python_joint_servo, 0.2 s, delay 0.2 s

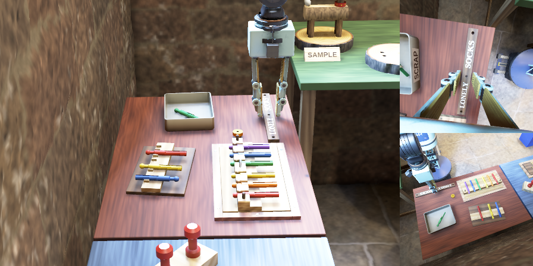R joints 0 48 108 0 25 -90, 776 4 36, 0 0 -100, -100 0 0, 38. Torso joints 150. Camera 957 1704 837, 1 -89 -46, -100 0 -2
arm.servo_j([-0.004, 0.832, 1.881, 0.006, 0.430, -1.570])
arm.gripper.move(0.038)
torso.move(0.150)

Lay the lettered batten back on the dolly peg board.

arm.servo_j([-0.004, 0.845, 1.884, 0.006, 0.411, -1.570])
